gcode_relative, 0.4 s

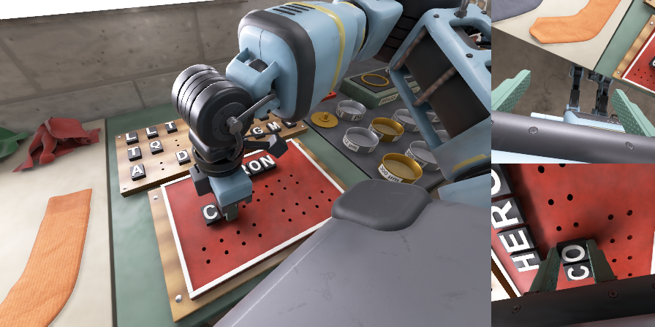R 389 -138 844, 0 0 -100, -98 19 0, 37. L 378 210 1134, 0 0 -100, 0 -100 0, 110. Base. Head -38 48. Camera 216 -48 1172, 53 -41 -74, -61 -79 0

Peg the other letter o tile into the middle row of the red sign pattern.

T1 G91 G1 X0.1 Y0.0 Z1.0 A0.0 B0.0 C0.0 S48.6
